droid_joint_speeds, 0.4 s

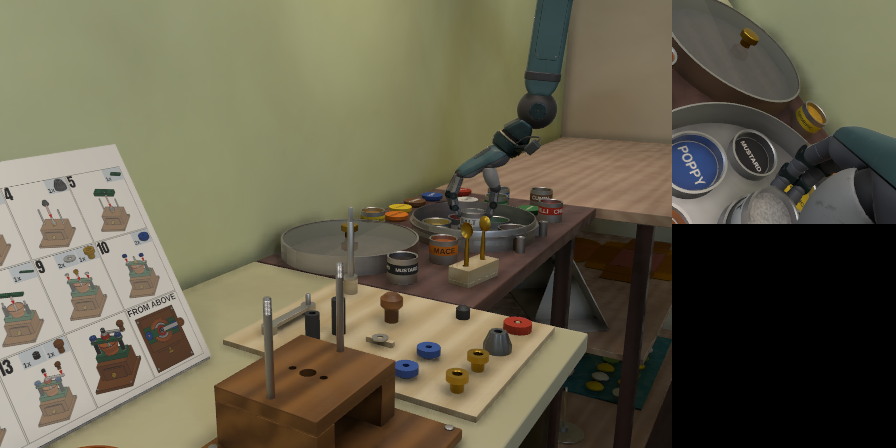R joints -15 63 112 -32 0, 542 143 912, 0 0 -100, 97 26 0, 44, tips 16 17 124, 24 76 125, 6 76 125. Torso joints 864. Base. Camera 160 1484 1250, 45 -86 -26, -89 -46 -1

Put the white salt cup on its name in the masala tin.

[0.00, 0.01, -0.01, 0.00, 0.00, 0.49, -0.004, -0.066, 0.012, 0.003, 0.038, 0.005, 0.000, 0.037, 0.008, 0.000, 0.000, 0.000, 0.000]
